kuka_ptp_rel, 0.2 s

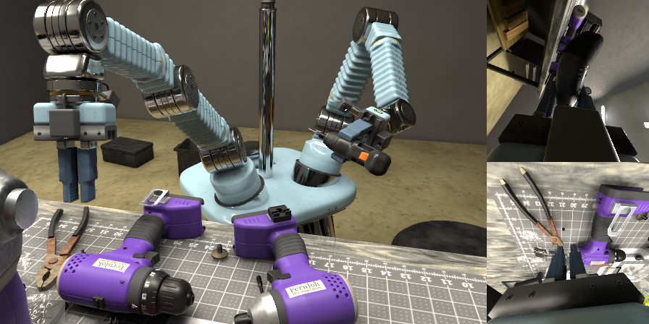R joints 32 28 -6 26 -10 95 -12, 482 -636 100, 27 -16 -95, 51 86 0, 13. L joints -44 23 -20 116 115 52 -38, 486 -153 73, 30 -95 -1, 25 7 97, 41. Torso joints 249. Camera 1037 -686 366, -80 45 -40, 49 87 -1

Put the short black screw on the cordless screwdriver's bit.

R: PTP_REL {A1 0.68, A2 -1.17, A3 -0.26, A4 6.54, A5 0.13, A6 -5.01, A7 0.70}
L: PTP_REL {A1 2.46, A2 2.45, A3 2.48, A4 0.71, A5 4.95, A6 3.10, A7 9.42}
L: GRIP(31.7)
